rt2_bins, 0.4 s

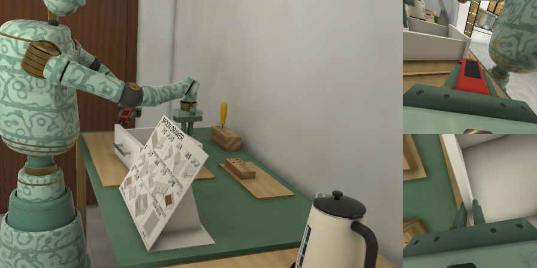R 586 -46 106, 0 0 -100, -95 -32 0, 15. L 331 230 111, -22 -97 -14, -98 21 6, 42. Base. Camera 373 -1790 644, 15 95 -28, 99 -13 7

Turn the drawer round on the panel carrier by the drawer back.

0 129 114 125 127 128 111 252 128 128 128 128 128 128 182 128 128 128
